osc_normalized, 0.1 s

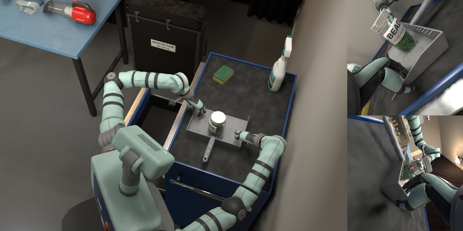R 595 84 998, 18 37 -91, -54 81 22, 27, tips 13 19 104, 18 59 105, 4 59 105. L 479 308 978, 1 7 -100, -73 68 5, 26, tips 13 -20 105, 18 -59 105, 4 -59 106. Camera 0 -473 2280, 24 51 -82, 91 -42 1

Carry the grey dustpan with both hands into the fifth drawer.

[0.000, 0.000, 0.000, 0.000, 0.000, 0.000, 0.48, 0.000, 0.016, 0.000, 0.000, -0.016, 0.000, 0.000, -0.016, 0.000, 0.000, 0.000, 0.000, 0.000, 0.000, 0.000, 0.53, -0.001, -0.019, 0.000, 0.000, 0.017, 0.000, 0.000, 0.019, 0.000]
